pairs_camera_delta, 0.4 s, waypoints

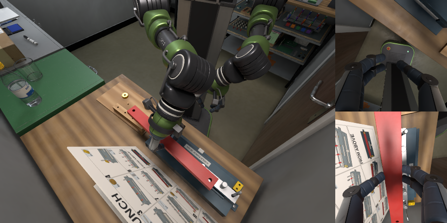R -4 89 483, 0 56 83, 70 -60 40, 29, tips 0 -19 144, 12 27 146, -12 27 146. L 155 -21 632, -2 58 81, -97 -22 13, 22, tips 0 20 145, 12 -19 147, -12 -19 147. Base. Camera 604, 2 -58 -82

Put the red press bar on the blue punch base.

R: position x=+83 y=+27 z=-10 rotation rx=+0.1 ry=-0.9 rz=-1.2 grip=-15 thumb thumb_x=+0 thumb_y=+39 thumb_z=-25 index index_x=+0 index_y=-38 index_z=-17 middle middle_x=+0 middle_y=-39 middle_z=-18 | L: position x=+1 y=+0 z=+0 grip=+1 thumb thumb_x=+0 thumb_y=+0 thumb_z=+0 index index_x=+0 index_y=+0 index_z=+0 middle middle_x=+0 middle_y=-1 middle_z=+0 | base forward=+0 left=+0 turn_left=+0.0
